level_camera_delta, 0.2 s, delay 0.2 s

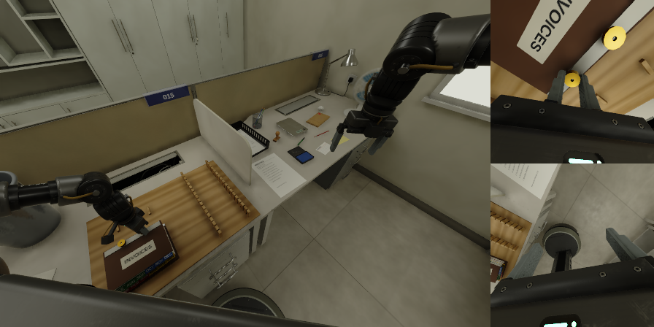R 346 349 399, 0 100 0, 99 0 -12, 110. L -425 679 267, 0 100 0, -91 0 42, 24. Base. Camera 777, 0 72 69, 100 0 0

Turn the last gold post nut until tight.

R500500500 L499500500500604500476 B500500500
